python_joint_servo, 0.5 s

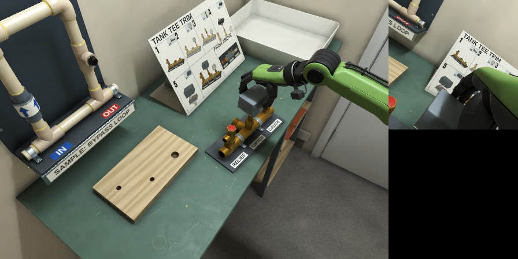R joints 36 4 64 -51 5, 719 -200 187, 21 -1 -98, 97 -9 21, 64, tips 15 6 124, 23 87 125, 6 84 125, -10 43 56. Torso joints 901. Base. Camera 509 403 773, 37 -52 -77, -82 -57 -1
arm.servo_j([0.624, 0.067, 1.118, -0.890, 0.084])
arm.gripper.move(0.064)
arm.move_thumb(0.015, 0.006, 0.124)
arm.move_index(0.023, 0.087, 0.125)
arm.move_middle(0.006, 0.084, 0.125)
arm.move_ring(-0.010, 0.043, 0.056)
torso.move(0.901)
base.move(0.000, 0.000, 0.000)

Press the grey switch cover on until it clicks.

arm.servo_j([0.608, 0.072, 1.276, -1.003, 0.084])
arm.move_middle(0.006, 0.086, 0.125)
arm.move_ring(-0.010, 0.040, 0.065)
